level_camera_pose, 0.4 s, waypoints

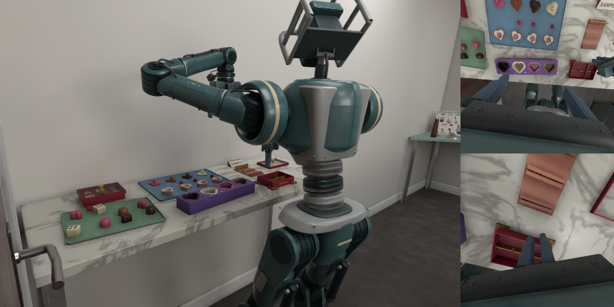R 190 385 1291, 0 100 0, 33 0 94, 13. L -17 130 1088, 0 100 0, 86 0 51, 110. Base. Camera 1331, 1 25 97, 100 -3 0
R548596573500600500533500594013 L496533522500600500586500551110 B500500500

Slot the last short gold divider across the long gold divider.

R536596587500600500487500599013
